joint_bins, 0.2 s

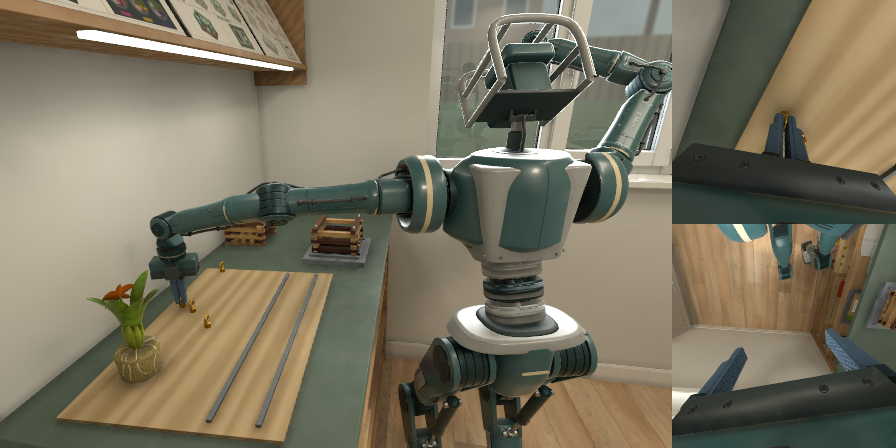R joints 161 39 -113 98 -34 108 -123, 302 -183 457, 0 0 -100, 0 100 0, 110. L joints 78 92 -111 30 -60 75 -64, 153 814 36, 0 -1 -100, 5 -100 1, 5. Torso joints 386. Base. Camera -757 493 550, 94 -10 -34, -12 -99 -2

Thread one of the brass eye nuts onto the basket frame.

128 128 128 128 128 128 128 255 138 140 159 145 88 143 143 0 128 128 128 128
